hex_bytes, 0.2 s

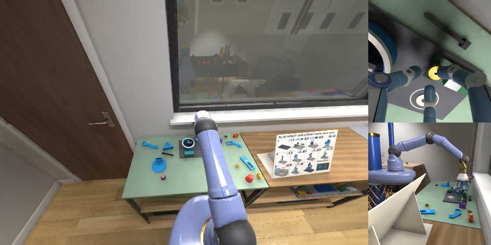R 134 767 651, 6 100 3, 99 -7 9, 27, tips 0 -22 147, 18 11 146, -18 11 146. Base. Camera 1623, 0 66 75, 100 0 0

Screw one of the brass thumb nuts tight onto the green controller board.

8088047EB800800800C88800800800800800800800800800800800800
